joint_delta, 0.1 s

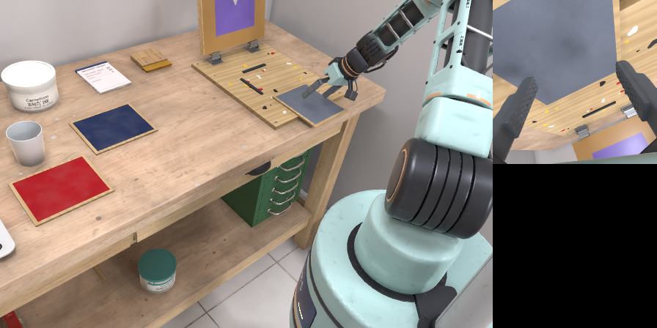R joints 105 53 18 95 36 25 -71, 111 -637 65, 45 -25 -86, 78 58 25, 80. Torso joints 245. Camera 337 471 755, -4 -74 -67, -99 -6 12

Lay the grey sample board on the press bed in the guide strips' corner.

R405498417470440495540500
